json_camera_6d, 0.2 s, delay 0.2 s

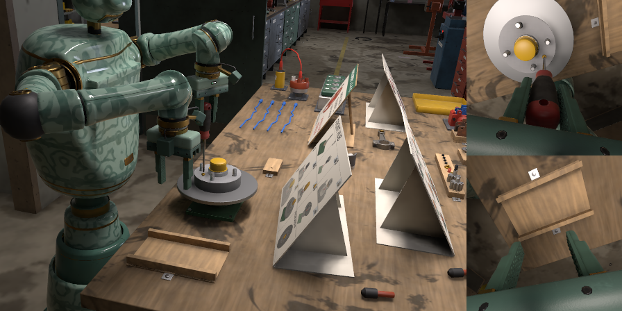R -134 57 1066, -3 92 38, 91 18 -36, 56. L -74 -98 1264, -6 91 41, -71 25 -66, 33. Base. Camera 684, 4 -92 -39
{"right": {"position": [-0.134, 0.057, 1.066], "rotation": [0.404, -0.340, 0.849, 0.914, 0.179, -0.363], "gripper": 0.056}, "left": {"position": [-0.074, -0.098, 1.264], "rotation": [0.697, 0.334, -0.634, -0.714, 0.246, -0.656], "gripper": 0.033}, "base": [0.000, 0.000, 0.000]}

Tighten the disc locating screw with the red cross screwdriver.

{"right": {"position": [-0.134, 0.058, 1.067], "rotation": [0.404, -0.340, 0.849, 0.914, 0.180, -0.363], "gripper": 0.055}, "left": {"position": [-0.074, -0.100, 1.268], "rotation": [0.991, 0.015, 0.135, 0.118, 0.397, -0.910], "gripper": 0.023}, "base": [0.000, 0.000, 0.000]}
